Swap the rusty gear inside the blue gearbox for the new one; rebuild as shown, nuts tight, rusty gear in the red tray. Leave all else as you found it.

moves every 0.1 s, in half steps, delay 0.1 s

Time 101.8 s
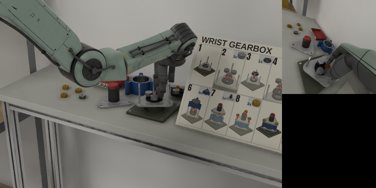C524 R513657613490599501487497599009t519536649i521575651m508553590r487548580e461603530

Rt500505498i501493497m500500497r500501498
Rt501507498i501492497m500499496r500500496
R500496500t501508498
R500484500t500509498i501492498m500500496r500500496
R500470500m500500496r500500497
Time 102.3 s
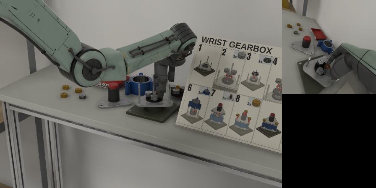C524 R513656613490599501487497599008t520536649i521574650m508552586r487548576e461603530

R500464500m500500496r500500497
R500464500t501508498m500500496r500501497
R500464500
R500464500m500500496r500501497
R500464500
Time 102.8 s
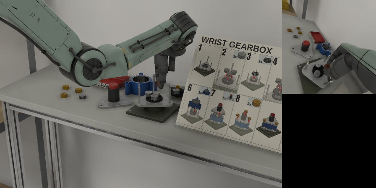C524 R513646613490599502487497599008t519537648i521574650m508552580r487549571e461602530

R497464502m500501497r500501497
R483468518
R466476540
R444496564500504500500m500501499r500502499
R429516581500508500500
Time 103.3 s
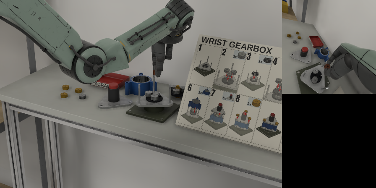C524 R506639622490599502488497599008t519537648i521574650m508554577r487551568e458601535

R422526589500510500500
R422528589501510502500
R424530587501508502500
R424530588502508499500
R424532588502508499500
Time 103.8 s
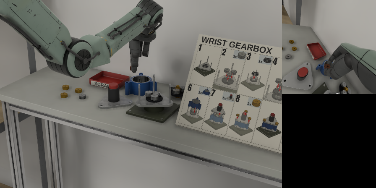C524 R485647646489599501496498600008t519537648i521574650m508554576r487552567e448600545

R424532588502508499500
R428536583502508499500
R436542572503508498500
R455544552
R476538528
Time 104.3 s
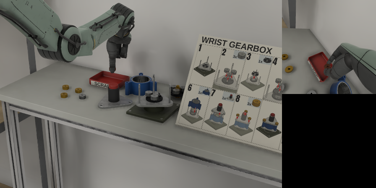C524 R468657666490599502502498600008t519537648i521574650m508554576r487552567e441594557

R491522511
hold
hold
hold
R500516500
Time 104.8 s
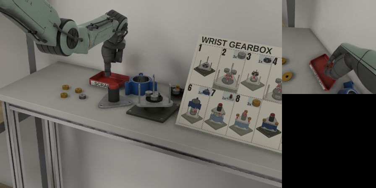C524 R466661668490599503503497600008t519537648i521574650m508554576r487552567e441593558

R501528502
R501532502
R500528500
R500522500
R500514500t501506499i501494499
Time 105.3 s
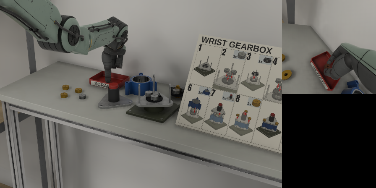C524 R466668668490599503503497600008t519537648i521574650m508554576r487552567e442590561

Rt500502500i500498500
R500502500t500499500i500500499
Ri500500499
Rt500499500i500501500
Rt500498500i500501500
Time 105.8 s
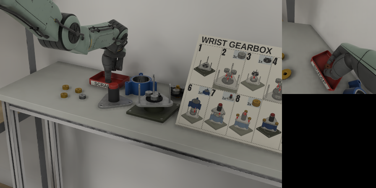C524 R466669669490599503503497600010t519536649i521576650m508554576r487552567e442590561

Rt500496500i500502500
Ri500502500
Rt500496500
Rt500496500
R500498500500498500500
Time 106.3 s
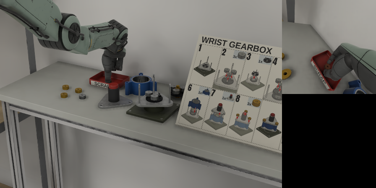C524 R466669669490599503503497600015t519532648i521578650m508554576r487552567e442590561

R500480500
R501460497t500499501m500500501r500499501
R494452487500502500500t500502501i499501500m500498505r500498505
R484454477t500503500m500499504r500497508
R471476457500496500500m500499508r500497508
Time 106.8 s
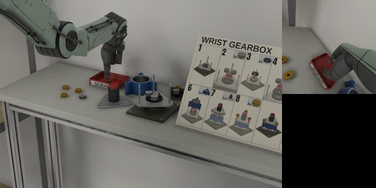C524 R463659665491599504503496600015t519532649i520579650m508553580r487549574e439597555

R460502438498492501500m500500505r500499506
R451518424498492501500r500500504
R447520418499492503500m499500503r500500503
R447522418499492503500
R451522424498494501500m500500503
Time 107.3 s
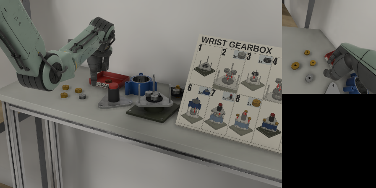C524 R450663643490599503496496600014t519533648i520580650m508552586r487548579e429613535

R461520439498494501500m500500503
R471514457
R483508475m500500502
R493504490
hold
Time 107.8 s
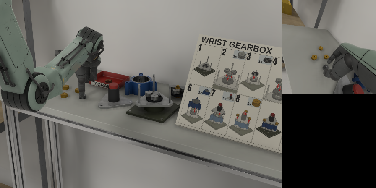C524 R444666635490599503494497600014t519533648i520580650m508552589r487548579e424618524

hold
R502510506500498500500
R502520511
R502522506
R499518503t500501500i500497500
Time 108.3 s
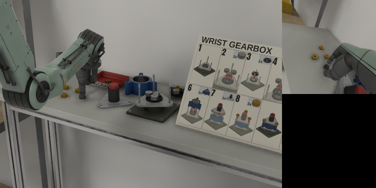C524 R445669636489599502493497600014t519533648i520580650m508552589r487548579e425618526

R500510500500498500500t500504500i501494500
Rt500508500i501494500
Rt500509500i501493500
Rt500500499i500497499
Rt500503499i501493498m500500498r500500499
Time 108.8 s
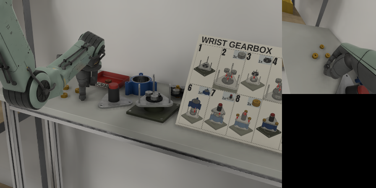C524 R445670636489599502492497600008t519536649i521575651m508552589r487548579e425617526

Rt500504498i501492497m500499496r500500496
R500498500t500506499
R500474500m500500496r500500496
R504444499t501507499m500500496r500500497
R528426491m500500496r500500497
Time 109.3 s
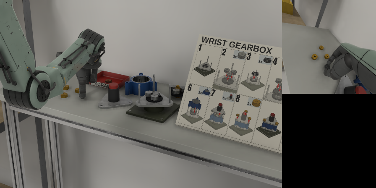C524 R446662636490599502492497600008t519535649i521573650m508552583r487548574e425617526

R557424481m500500496r500501497
R583436473500498500500
R597454468498496501500i501494499m500501497r500501497
R605466466
R606470464498498501500
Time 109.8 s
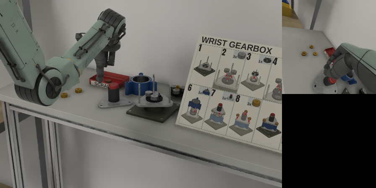C524 R467649629489599502490497599008t519536649i521573650m508553579r487550570e435614528

R605470466m500501499r500501499
R605470466499498498500
R606470464499496498500
R606472464
R605476466500498500500
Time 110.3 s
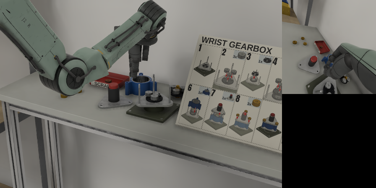C524 R497641619489599502488497599009t519536649i521573651m508554578r487551569e452607531

R599484467
R571506476499498498500
R539532486
R514544495
R502546499
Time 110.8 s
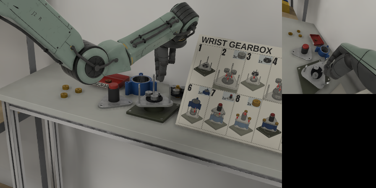C524 R514646613489599501486497599009t519536649i521573651m508554578r487551569e462601531

R500544500
R500538500t502507498
R500522500500500500500
hold
hold
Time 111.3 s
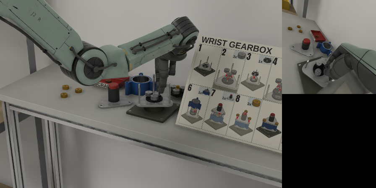C524 R514652613489599501486497599008t520536649i521573651m508554578r487551569e462602530

hold
hold
R498502501
R497504502
R497508499
R499510498
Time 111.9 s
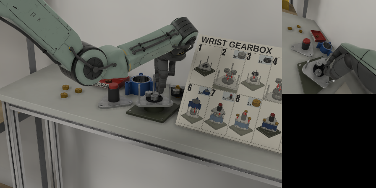C524 R513654613489599501486497599008t520536649i521573651m508554578r487551569e461602530

R500510500
R501510502
R500510500
R500510500
R500508500
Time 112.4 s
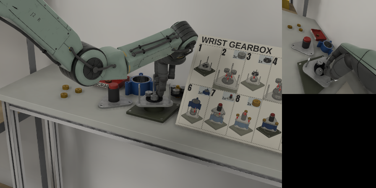C524 R513657613489599501486497599008t520536649i521573651m508554578r487551569e461602530

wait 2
Rt500503499i500497499
Rt500499500i500499500
Ri500501500
hold
Rt500499500i500501500
R500498500i500501500
R500478500t500496500i499504500
R500454500
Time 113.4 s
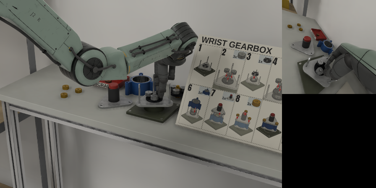C524 R513654613489599501486497599014t520532649i521577651m508554578r487551569e461602530

R500442500t500498500i499504500m500500502r500499503
R500440500t500501500m500498505r500499506
R503444505t500502500i500501499m500499504r500498507
R508452512498502501500t500501500i500501499m500497505r500499506
R515478522500514500500t500497500i500504499m500498505r500499505
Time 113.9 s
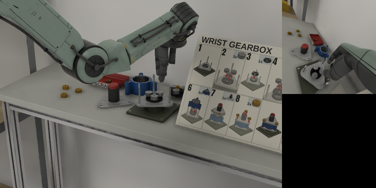C524 R515639615490599502488497599014t520532649i520580650m508551584r487548577e463600532

R520508530501528497500t500493500i499507500m500499504
R522526536498540494500t500490500i499510500
R524532542498550494500t500489500i499511500m499501502
R527538547498554494500t500488500i500511500
R532544551497554492500t500488500i500511500m500502503
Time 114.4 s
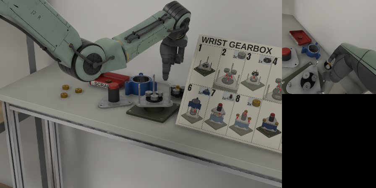C524 R522647626494600502531500595037t520518649i519595650m508551588r487548579e459601535

R534546554496554491500t500491500i500509500
R534544554496554491500i500505500m500501501
R527538544497544492500
R521528534498532494500t500499500
R511514519499518496500
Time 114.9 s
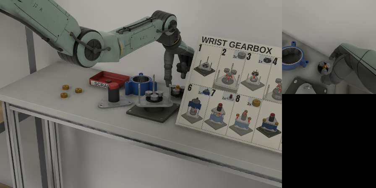C524 R530657638499600500565501576048t520511649i519602650m508552590r487548579e458593546

hold
hold
hold
R502516499
R502532499502502499500
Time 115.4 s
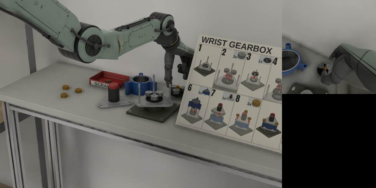C524 R530658638500600500566500575048t520510649i519602650m508552590r487548579e458593547

R502538499
R502536499
R500530500
R500526500t500502500i500498500
R500516500t500506500i500494500
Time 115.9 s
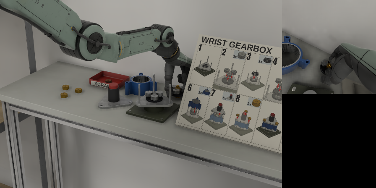C524 R530668638500600501567499574047t520511649i519601650m508552590r487548579e459591548

Rt500509500i500491500
R500500500t500511500i500490500
Rt500511500i500489500
Rt500509500i500499500
Rt500502500i501496500m500500499
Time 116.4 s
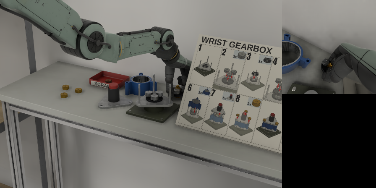C524 R530668638500600501567499574033t519521649i519593650m508552589r487548579e459591548

Rt500506499i501491499m500500496r500500497
Rt501509498i502486498r500500496
R500496500t501510498m500500496
R500470500t501513498i501485498m500500496r500500496
R499438498t501514498i501486498m500500496
R493418493m500500496r500500497
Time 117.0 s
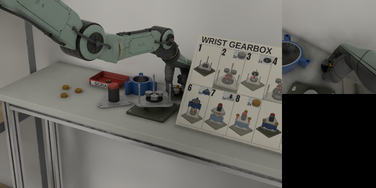C524 R530662638500600501567499574033t520520649i519591650m508552583r487548574e458593547

R487414485m500500496r500501497
R482420476498494501500
R470438462498484501500m500500497r500501497
R461456449498478501500m500501497r500501497
R454460439500474500500
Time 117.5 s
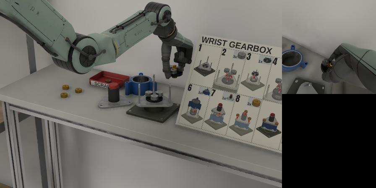C524 R523644630501600501559499580033t520520649i519591650m508553577r487550569e453603538

R447464429500468500500
R441474424498468501500m500501499r500502499
R446492430498474501500
R456512445498482501500
R478532471
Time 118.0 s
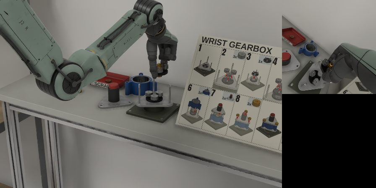C524 R509640611502600502538498592034t520520649i519591650m508554576r487552567e444613524

R494542492499496503500
R500544500
R500534500498500501500
R499516498
R499502498
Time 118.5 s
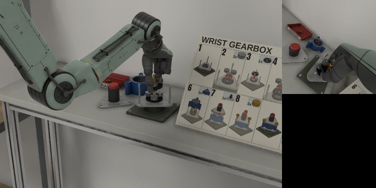C524 R508651610501600500537499593034t520520649i519591650m508554576r487552567e442615522

hold
hold
hold
R501498502501500502500
R501502502
R500504500501500502500
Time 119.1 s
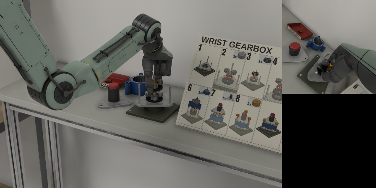C524 R509651611500600501537499593034t520520649i519591650m508554576r487552567e442615522

R500506500
R500508500
R499510498
R499510498
R500508500
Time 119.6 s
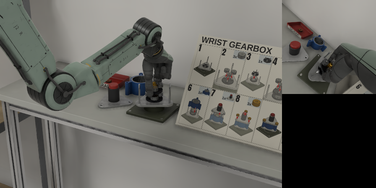C524 R509654611500600501537499593034t520520649i519591650m508554576r487552567e442615521

R500506500
hold
R499500498
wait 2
R500502500t500507499i501493499
Rt500499500i500499500
Ri500501500
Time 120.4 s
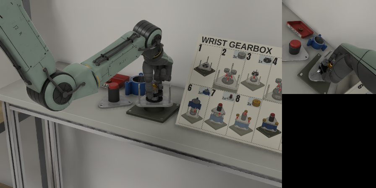C524 R509655611500600501537499593036t520518649i519592650m508554576r487552567e442615521

Ri500501500
Rt500499500i500501500
R500496500i500501500
R500476500t500495500i500505500m500500501r500500501
R500454500t500492500i500509500m500499506r500498505
R500440500m500499507r500497508
R499438503m500500507r500497508
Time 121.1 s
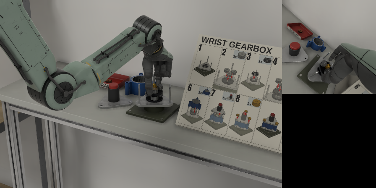C524 R509647611500600502537499593047t520511649i519601650m508553581r487550572e443614522

R496440515m500500507r500499506
R491448533m500499506r500500504
R483486567500506500500t500496500i501504500m500499505r500500503
R474528594498512501500t500493500i501508500
R471550604497512499500t500490500i500510500
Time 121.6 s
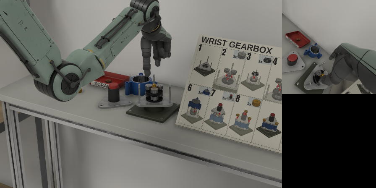C524 R506639621499600501540499592051t520508649i520604650m508552589r487549579e445610532

R470554602501510497500
R472554594502510499500
R475548584502510499500t500499500
R482538566
R487526545503504498500
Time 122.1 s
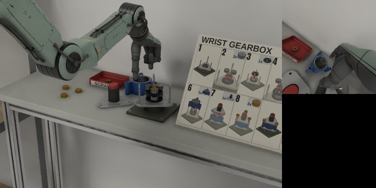C524 R498652647499600499548501588064t520499649i519612650m508552589r487549579e444602546

R493512522
R498504504
hold
hold
R503518501
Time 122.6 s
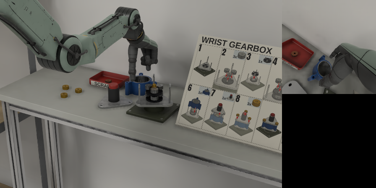C524 R497655651500600501549499587064t520500649i519612650m508552589r487549579e443601548

R503534501498502501500
R502536499
R500530500t500502500i500499500
R499518498t500505500i500495500
R499506498502498499500t500509500i500492500
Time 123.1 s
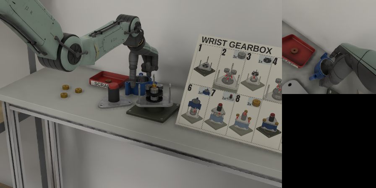C524 R497663651499600500550501587063t520500649i519612650m508552589r487549579e444600548

R500500500t500511500i500490500
R500500500500500500500t500511500i500489500
Rt499500500i501500500
Rt500507500i501493500m500500498r500500499
Rt501517500i502484500m500500496r500500496
Rt501524499i501478499
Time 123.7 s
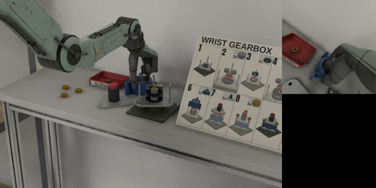C524 R497663651500600500550500587049t520509649i520602650m508553587r487549578e444600548

R500494500m500500496r500500496
R500474500t501525497i501477497m500500496r500500497
R501446502i502476497m500500496r500500497
R502416499m500500496r500500497
R503396493i503476498m500500496r500501497
